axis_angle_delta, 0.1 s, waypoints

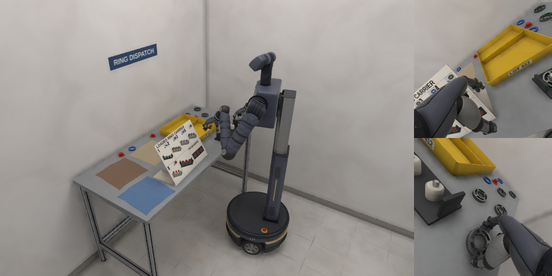R 294 -482 15, 0 0 -100, 100 0 0, 64, tips 15 7 125, 24 86 126, 6 85 125, -10 40 59, -21 40 54. L 401 59 184, 0 0 -100, -98 18 0, 82, tips 15 2 125, 23 -95 126, 6 -96 126, -10 -41 66, -22 -40 59. Base. Camera -130 1869 1246, 26 -82 -51, -95 -30 0

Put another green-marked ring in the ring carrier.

right position: 0.0 0.0 3.1; rotation: -0.68 -0.71 0.21 0.1; gripper: 4.9; thumb: 0.1 1.7 -0.1; index: -0.1 -0.8 0.0; middle: 0.0 -0.9 -0.1; ring: 0.0 0.1 -0.2; little: 0.0 0.1 -0.1
left position: 0.0 0.0 0.0; gripper: 8.3; thumb: -0.1 0.1 0.0; index: 0.0 0.0 0.0; middle: 0.0 0.0 0.0; ring: 0.0 0.0 0.0; little: 0.0 0.0 0.0
